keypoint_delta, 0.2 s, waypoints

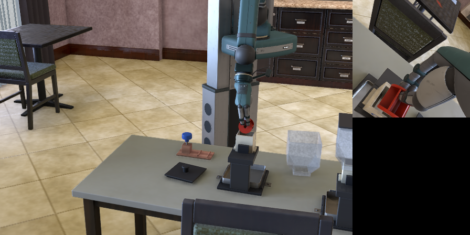R 244 615 1554, 10 99 12, -31 15 -94, 1, tips 15 36 124, 24 52 126, 7 52 125. Base. Camera 1585, 0 36 93, 100 1 0

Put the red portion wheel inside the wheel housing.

R501505501498501495501499503t499511496i499495498m499493496 B500500500
